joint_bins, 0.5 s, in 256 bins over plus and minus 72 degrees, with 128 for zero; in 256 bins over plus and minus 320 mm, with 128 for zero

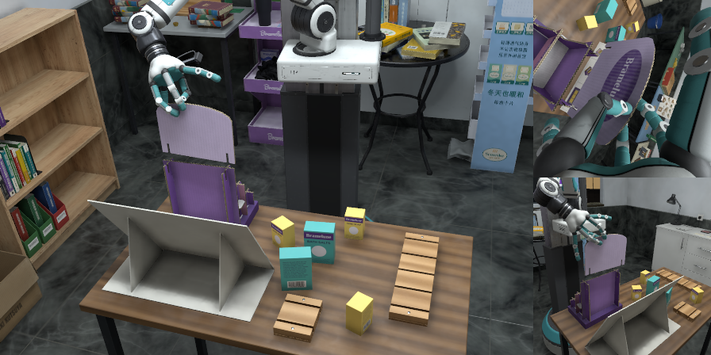R joints 44 31 91 54 70 -53, 612 -265 406, 53 54 -66, 85 -40 35, 25, tips 0 11 132, 110 -36 130, 14 22 149, -14 21 149, -112 -36 129. Torso joints 761. Base. Camera 1863 260 1035, -81 -21 -54, -21 98 -6

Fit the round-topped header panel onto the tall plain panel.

130 132 128 129 127 124 17 128 128 128 128 128 128 128 128 128 128 128 128 128 128 128 128 128 128 128
